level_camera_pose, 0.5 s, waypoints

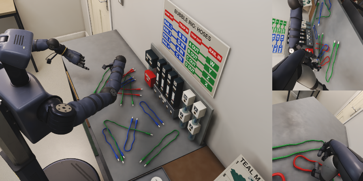R -155 1114 1260, 0 100 0, -43 0 90, 9, tips 18 30 107, 18 64 108, 6 43 75, -10 40 66, -22 39 59. L -356 991 1221, 37 82 44, -77 0 64, 72, tips 15 12 123, 15 -106 124, 6 -43 74, -10 -40 66, -22 -39 59. Base. Camera 1157, 0 71 71, 100 0 0
R461779565500600500457500590009t500500500i500500500m500500500r500500500l500500500 L411748555537582544423500564072t500500500i500500500m500500500r500500500l500500500 B500500500

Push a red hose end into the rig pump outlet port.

R460780565500600500457500590008t500501499i500499499l501500500 Lm500500501
